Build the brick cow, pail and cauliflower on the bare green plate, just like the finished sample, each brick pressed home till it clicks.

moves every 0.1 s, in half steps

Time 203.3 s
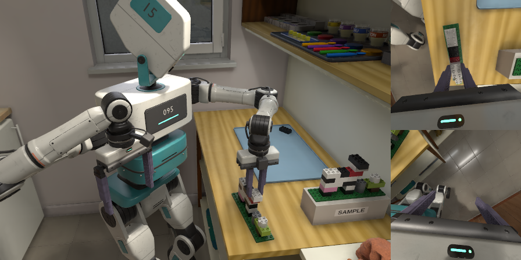C527 R453633407500600500436500423128e390596380 L548668452500600501598500521030e568608523

L501504502498500501520
L501502502
L500500500
hold
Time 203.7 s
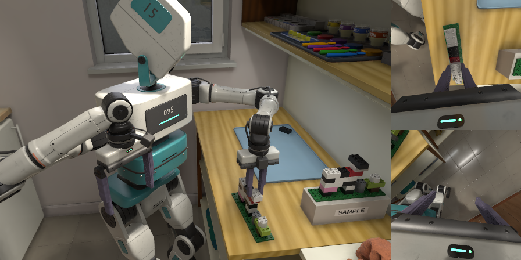C527 R453633406500600500436500423128e390596380 L548668452500600500598500521032e568608524

hold
hold
hold
hold
L501468504500498500500
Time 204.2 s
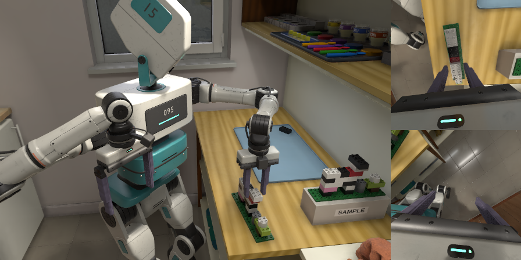C527 R453633406500600500436500423128e390596380 L548668452500600500598500521050e568608524

L505440517500492500500
L509454560502472499500
L517486603502452501500
L522504624503440503500
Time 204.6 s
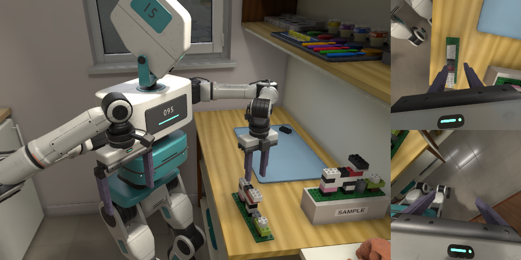C527 R453633406500600500436500423128e390596380 L550660468500600500589500546050e571604536

L521510627503434503500
L518510625505430503500
L519512627505430503500
L521512627503430503500
